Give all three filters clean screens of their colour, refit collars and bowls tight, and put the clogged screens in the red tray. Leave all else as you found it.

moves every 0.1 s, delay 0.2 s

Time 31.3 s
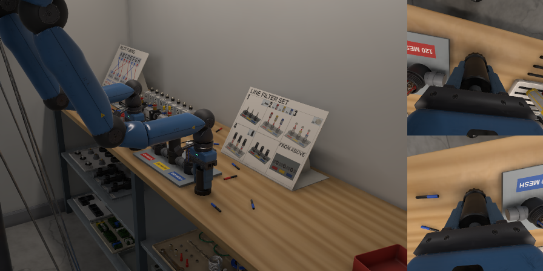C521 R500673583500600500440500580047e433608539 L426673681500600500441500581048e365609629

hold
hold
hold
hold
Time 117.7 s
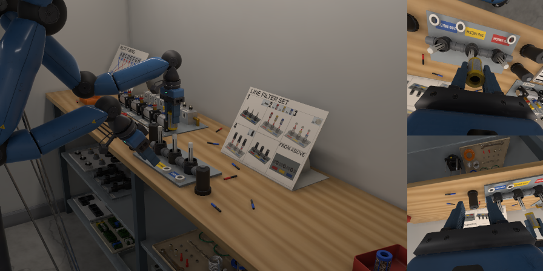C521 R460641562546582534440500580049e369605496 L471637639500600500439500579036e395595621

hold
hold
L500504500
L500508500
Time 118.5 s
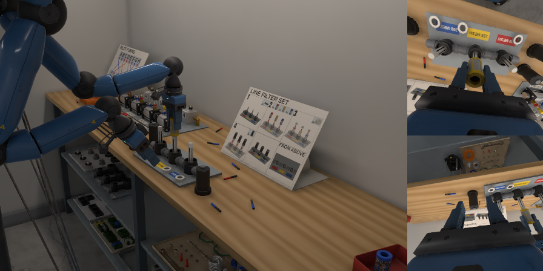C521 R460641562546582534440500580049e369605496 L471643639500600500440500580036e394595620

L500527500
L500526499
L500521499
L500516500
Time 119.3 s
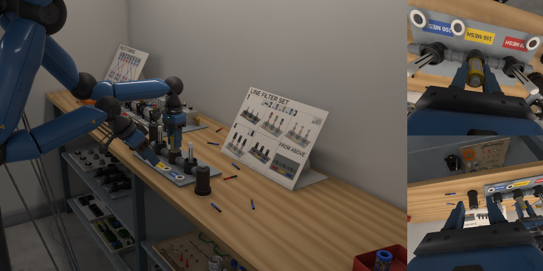C521 R460641562546582534440500580049e369605496 L471660639500600500440500580036e394596620

hold
hold
L500501500500501500520
hold
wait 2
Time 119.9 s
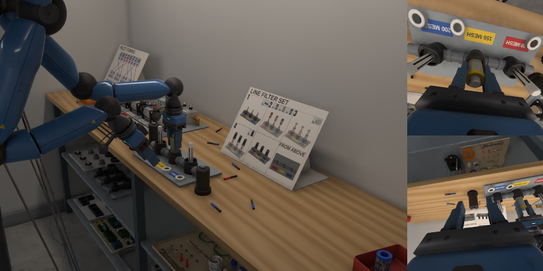C521 R460641562546582534440500580049e369605496 L471660639500600500440500580036e394596620

hold
hold
L499491500
L499475500
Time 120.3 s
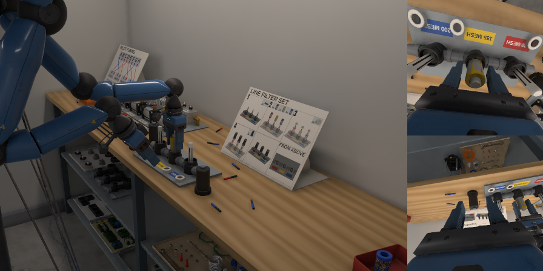C521 R460641562546582534440500580049e369605496 L471661639500600500441500580056e394596620

L499463500500499500500
L499459502
L495466509500498500505
L489480519500495499500
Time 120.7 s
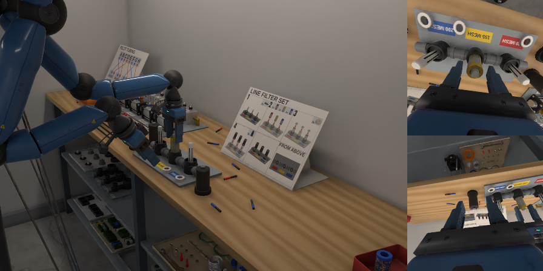C521 R460641562546582534440500580049e369605496 L471651639500600500440500580056e393596620

L484492525501493499500
L483497526501493499500
L484500525501493499500
L485500525502493499500
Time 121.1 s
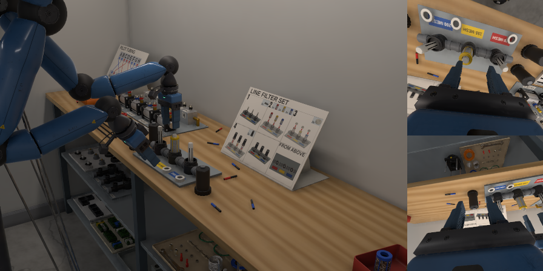C521 R460641562546582534440500580049e369605496 L466641647502600501434500575061e389599623

L484500524502493499500
L484500524501493499500
L485499524501494499500
L486499523502494499500
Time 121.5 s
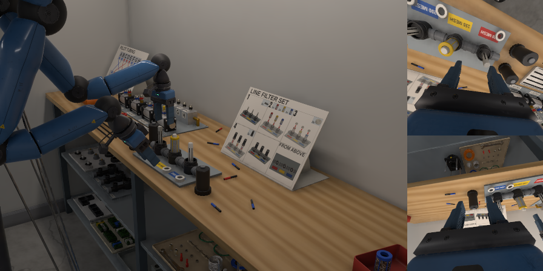C521 R460641562546582534440500580049e369605496 L458641658504600504426500567061e384601627

L486500522502494499500
L486500522501494499500
L484502526501493499500
L479504534502491499500
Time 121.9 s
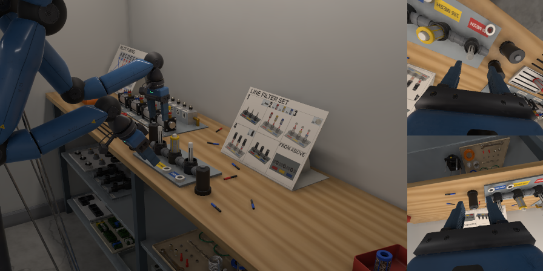C521 R460641562546582534440500580049e369605496 L452641668505600506420500560061e380603629

L473507543503488499500
L468509551504486498500
L465511554504485498500
L464511555504485498500
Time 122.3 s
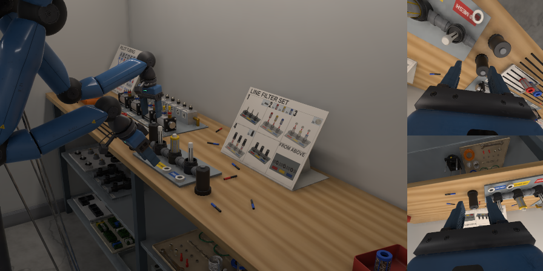C521 R460641562546582534440500580049e369605496 L443643682506599509413500549061e376604633

L464510555505485499500
L465510555505485499500
L465511555505485499500
L464511555504485500500
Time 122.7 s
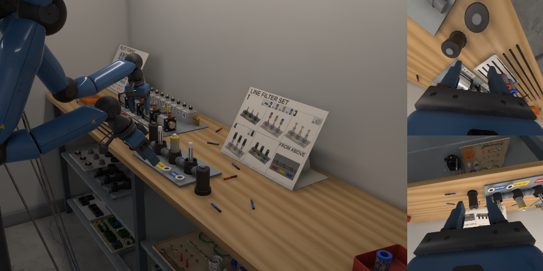C521 R460641562546582534440500580049e369605496 L425648709505598517403500525061e368603641

L465510555504485500500
L466509554505485500500
L471508545505488500500
L479505532503491500500
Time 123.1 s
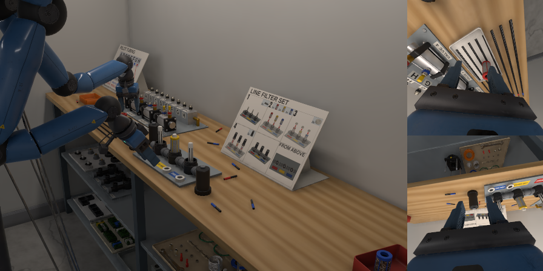C521 R460641562546582534440500580049e369605496 L411653730501597523400500505061e366600650

L488502518502495500500
L496500507
hold
hold
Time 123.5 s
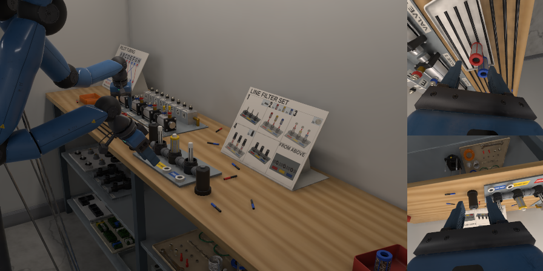C521 R460641562546582534440500580049e369605496 L400655745498596527400500491061e365595658

hold
hold
L500510500
L500522500
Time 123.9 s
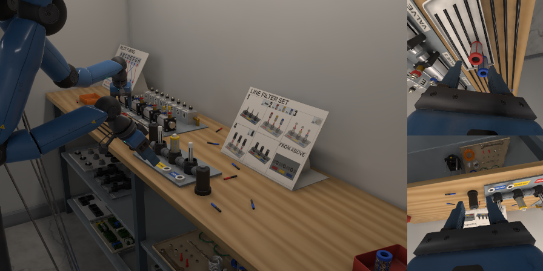C521 R460641562546582534440500580049e369605496 L401655745498596528400500491061e365595658

L501527500
L501526500
L500523500
L500518500
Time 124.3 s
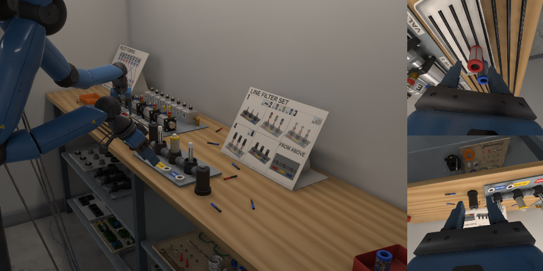C521 R460641562546582534440500580049e369605496 L401663745498596528400500491061e366594659

L500509500
hold
hold
L500500499500500500465
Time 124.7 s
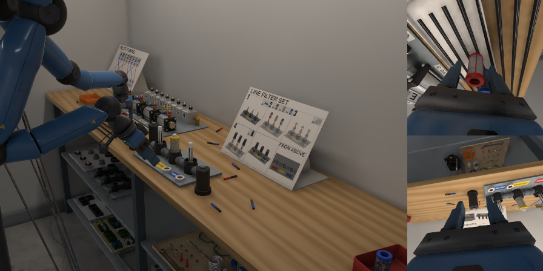C521 R460641562546582534440500580049e369605496 L401671745498596528400500491061e367593661

hold
hold
hold
hold
hold
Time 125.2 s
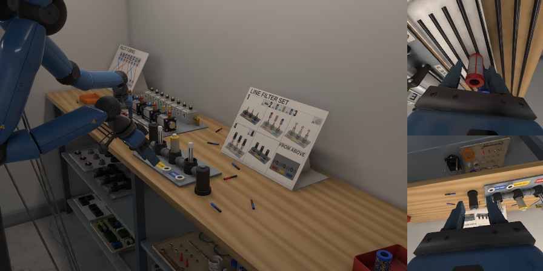C521 R460641562546582534440500580049e369605496 L401671745498596528400500491051e367593660

hold
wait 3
L501485498
L504471494500502500500
L513470479500509500500
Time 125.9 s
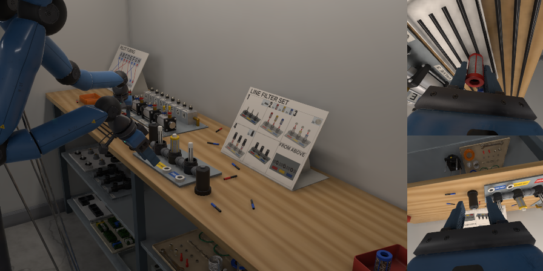C521 R460641562546582534440500580049e369605496 L401671745498596528400500491038e367593660

L523475464500515500500
L529478454500519500500
L532478450500522501500
L533479448499522501500
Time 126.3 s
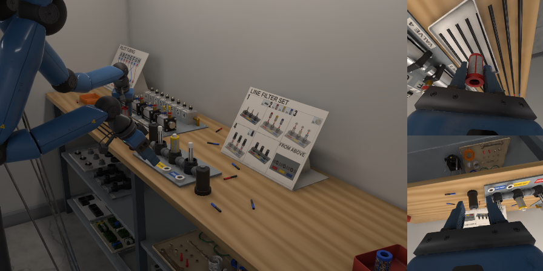C521 R460641562546582534440500580049e369605496 L408658734503596528400501507038e365602647

L534479448499522500500
L534479448499522500500
L533479448499523500500
L534481447499523500500
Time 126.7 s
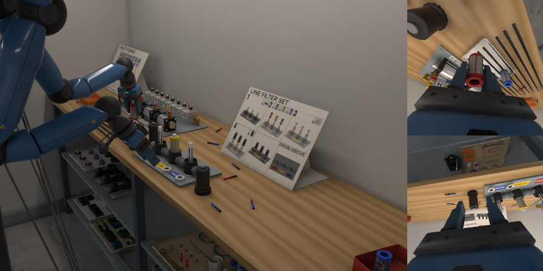C521 R460641562546582534440500580049e369605496 L423648711511596526408500539038e365607636

L534483446500522500500
L534485445500522500500
L535487445499523500500
L534490446499522500500
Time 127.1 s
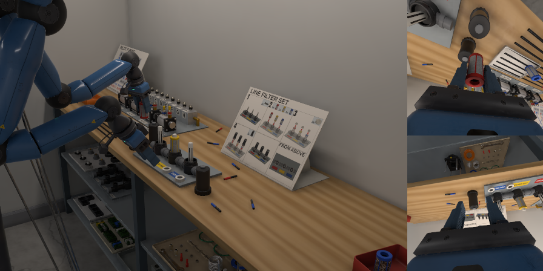C521 R460641562546582534440500580049e369605496 L436641692518596522424500565038e367608630

L532493449499521500500
L525499460499517500500
L516504474500511500500
L508504487500506499500
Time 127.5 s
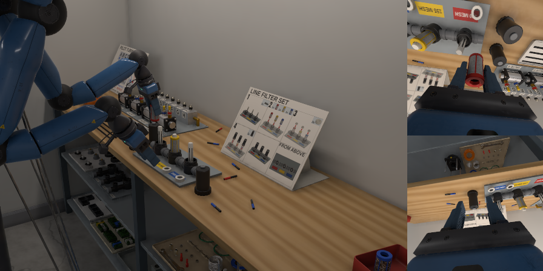C521 R460641562546582534440500580049e369605496 L451636668524596514449500586038e371608625

L502501496
hold
hold
L500504500
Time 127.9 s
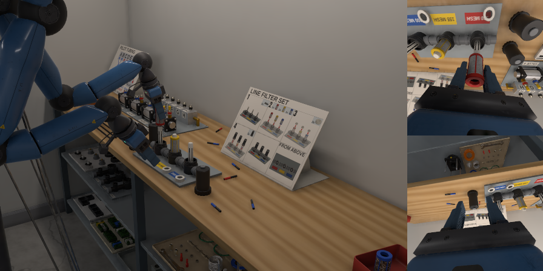C521 R460641562546582534440500580049e369605496 L456638661526596512459500591038e372608623

L500508500
L500510500
L500512500
L500518500
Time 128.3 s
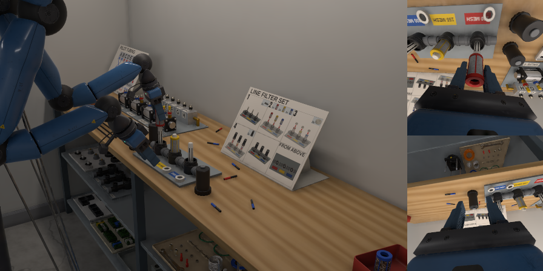C521 R460641562546582534440500580049e369605496 L456639661526596511458500591038e372608623

L500524500
L500527500
L500526500
L500522499
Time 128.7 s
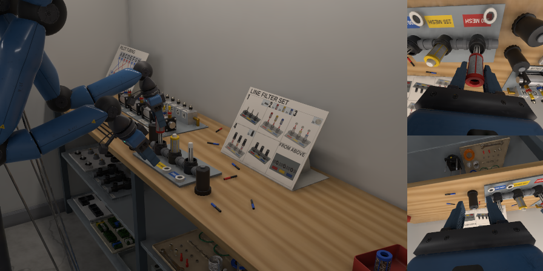C521 R460641562546582534440500580049e369605496 L456647661525596511458500591038e370609622

L500517499
L500512500
L500509500
L500505500
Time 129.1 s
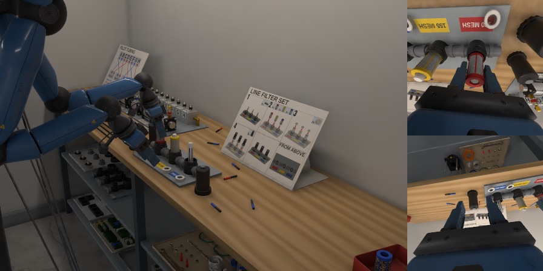C521 R460641562546582534440500580049e369605496 L456658661526596512458500591038e369609621

hold
hold
L500500500
hold
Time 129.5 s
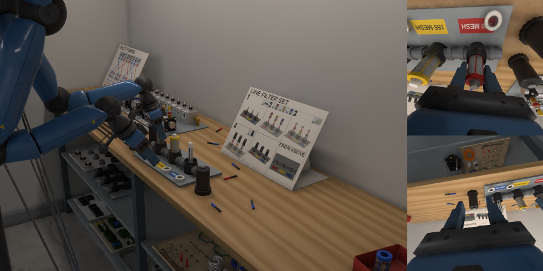C521 R460641562546582534440500580049e369605496 L456660661526596512458500591038e369609621

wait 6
L500500500500500500517
hold
hold
hold
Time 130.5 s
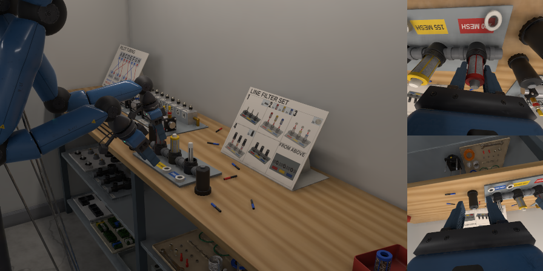C521 R460641562546582534440500580049e369605496 L456660661526596512458500591038e369609621

hold
hold
L500496500
L500482500
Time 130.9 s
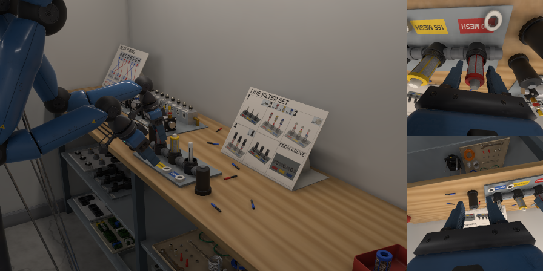C521 R460641562546582534440500580049e369605496 L456660661526596512458500591055e369609621

L500468500
L499459501
L497460504500499501505
L491471513500496500500
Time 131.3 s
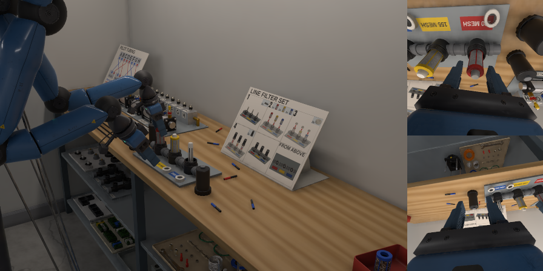C521 R460641562546582534440500580049e369605496 L456652661526596512458500591055e369609621

L486484522500494499500
L485493524500494499500
L486498523500495500500
L484502526501494500500
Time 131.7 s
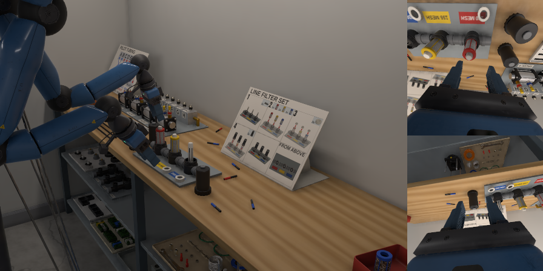C521 R460641562546582534440500580049e369605496 L452639668526596513453500588060e369608624

L480504532501492499500
L473507542501490498500
L467510551501488498500
L464511556502487499500
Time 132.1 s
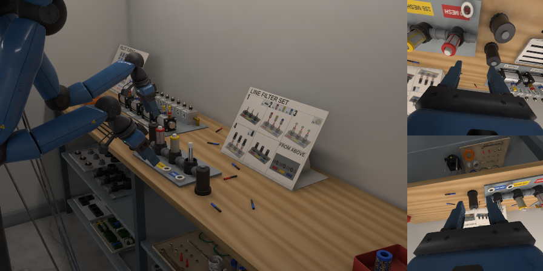C521 R460641562546582534440500580049e369605496 L445640679525595516445500584060e367609626

L464510557502487499500
L464510556502487498500
L464510556503486498500
L464510556503486499500
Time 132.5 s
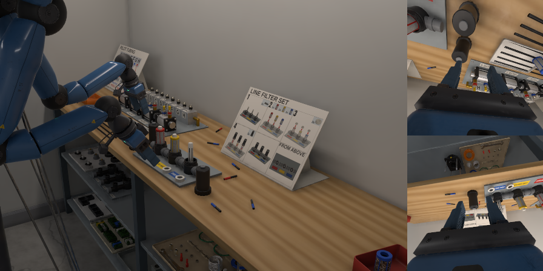C521 R460641562546582534440500580049e369605496 L427645705524594523429501570060e361608634

L464509556502487499500
L464509556502487499500
L464510556503487499500
L465510555503487499500
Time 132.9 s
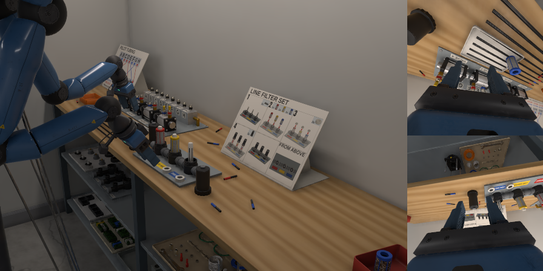C521 R460641562546582534440500580049e369605496 L413649726521593530417501556060e359606641

L468508550503488499500
L476505537502491500500
L485503524502494500500
L493501511
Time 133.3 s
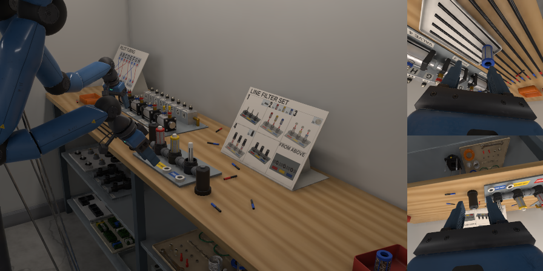C521 R460641562546582534440500580049e369605496 L397654750516592536408501539060e358600654

hold
L500499500
hold
L500502500
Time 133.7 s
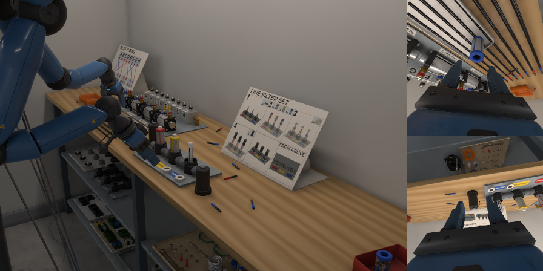C521 R460641562546582534440500580049e369605496 L392655756514591538406500534060e357597658

L501512500
L501522500
L500527500
L500527500
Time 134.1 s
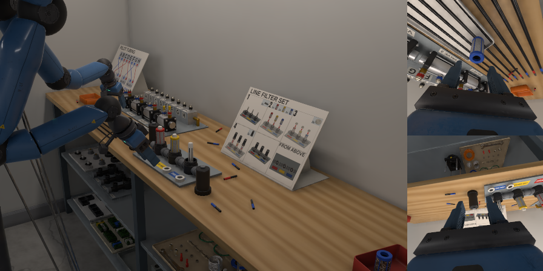C521 R460641562546582534440500580049e369605496 L393658756514591538406500534060e357597659

L500523500
L500518500
L500509500
hold
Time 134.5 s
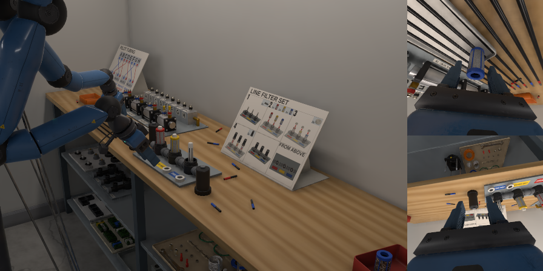C521 R460641562546582534440500580049e369605496 L393669756514591538406500534060e358595661

hold
L500500499500500500466
hold
hold
hold
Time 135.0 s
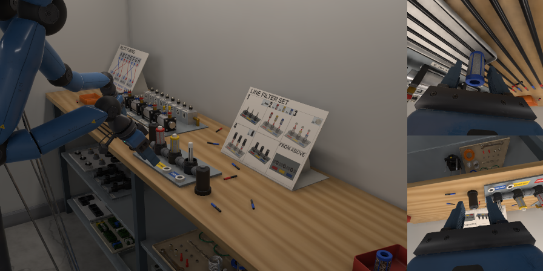C521 R460641562546582534440500580049e369605496 L393671756514591539406500534060e358595662

hold
hold
hold
hold
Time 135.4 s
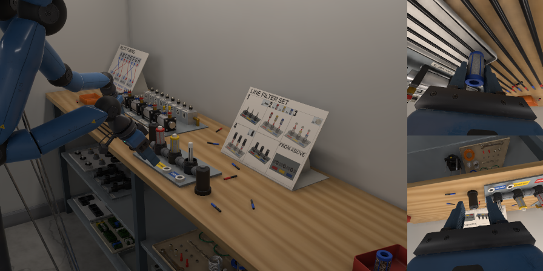C521 R460641562546582534440500580049e369605496 L393671756514591539406500534039e358595662

L500484500
L502469497
L510468484499503500500
L520474470499507500500
L529478458500510500500
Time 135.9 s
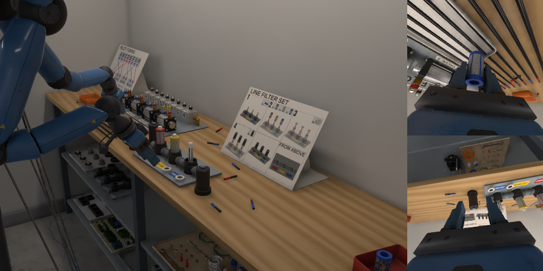C521 R460641562546582534440500580049e369605496 L394663755515591538406500535039e358597659

L534481450500512501500
L536482448500513501500
L536482447499513500500
L536482447499513499500
